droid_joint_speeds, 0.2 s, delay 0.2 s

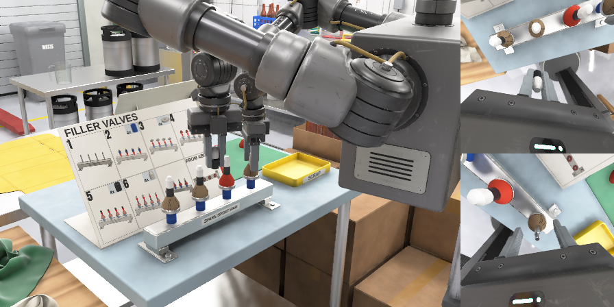R joints 105 10 -117 107 -63 8 140, 474 -89 135, 0 -1 -100, 71 -71 0, 62. L joints 113 18 -108 120 -70 13 150, 439 121 214, 0 1 -100, -65 -76 -1, 17. Torso joints 804. Base. Camera -142 911 615, 53 -77 -36, -83 -56 0

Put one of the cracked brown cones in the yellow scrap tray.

[-0.05, -0.01, -0.02, -0.02, 0.01, -0.05, -0.01, 0.44, 0.00, 0.00, 0.00, 0.00, 0.00, 0.00, 0.00, 0.93, 0.000, 0.000, 0.000, 0.00]
